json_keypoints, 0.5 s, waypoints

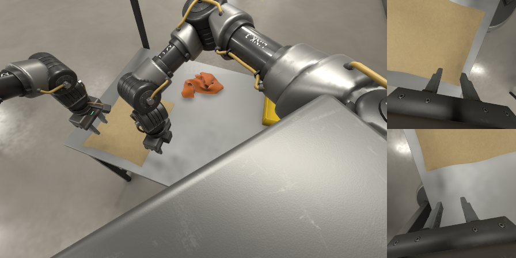R 392 -72 135, 1 0 -100, 64 -77 1, 43. L 592 103 138, 1 0 -100, -64 77 -1, 43. Base. Head -31 61. Camera 100 -34 742, 42 -25 -87, -52 -86 0
{"right": {"points": [390.9, -71.8, 254.5, 372.0, -47.4, 134.4, 412.4, -95.7, 134.7]}, "left": {"points": [590.8, 102.6, 257.5, 572.0, 127.0, 137.4, 612.4, 78.7, 137.7]}, "base": [0.0, 0.0, 0.000], "head": [-0.544, 1.065]}

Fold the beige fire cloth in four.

{"right": {"points": [394.7, -71.5, 252.9, 375.3, -47.2, 132.8, 416.1, -95.2, 133.0]}, "left": {"points": [594.9, 102.7, 255.1, 575.2, 126.8, 135.0, 615.8, 78.7, 135.2]}, "base": [116.8, 0.0, -0.002]}
